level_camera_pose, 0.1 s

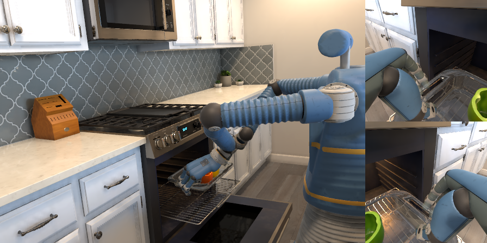R 188 683 1912, -48 87 8, 6 -6 100, 40, tips 29 39 198, 36 112 200, 7 99 197, -22 103 194. L -11 682 1581, -31 87 38, 85 7 52, 41, tips 29 -40 198, 35 -113 200, 7 -102 197, -22 -106 194. Camera 1284, -2 20 98, 100 7 0
R547671728452587508506494600040t500500500i500500500m500500500r500500500 L497670645469587538585507552041t500500500i500500500m500500500r500500500

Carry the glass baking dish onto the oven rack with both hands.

R539679734451586510505491600025t499531491i501479495 L488679650468586539585509551027t500471492i501520495
